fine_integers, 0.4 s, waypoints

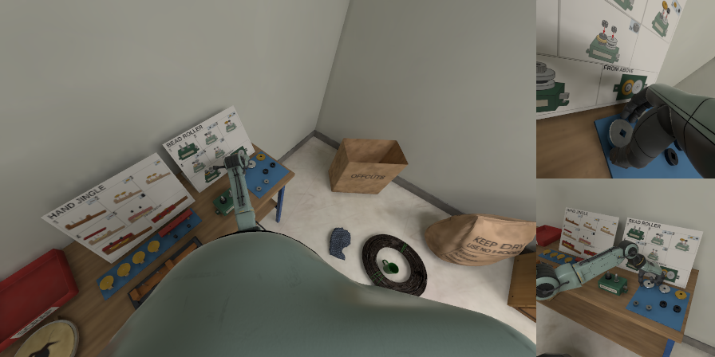R 733 9 19, 0 0 -100, 96 -28 0, 61, tips 20 16 149, 31 94 150, 8 97 150, -14 49 80. Camera 99 -15 842, 55 -12 -82, -21 -98 0
73262,866,1886,25157,18785,64,6114,1956,1554,14884,3073,9432,14994,807,9722,15012,-1381,4879,7983

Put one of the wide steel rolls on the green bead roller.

73160,898,1456,25209,18811,-3,3932,1950,2107,14877,3078,8669,14998,806,8890,14984,-1379,4882,7912
